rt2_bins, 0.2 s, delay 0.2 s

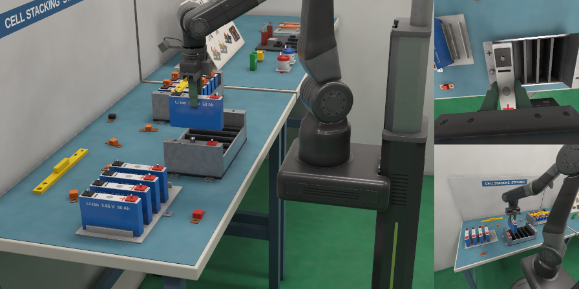R 397 108 207, 0 0 -100, 0 -100 0, 27. Base. Camera -181 1769 845, 27 -87 -40, -96 -29 -3

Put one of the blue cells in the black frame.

0 128 128 113 128 128 128 255 128 128 128
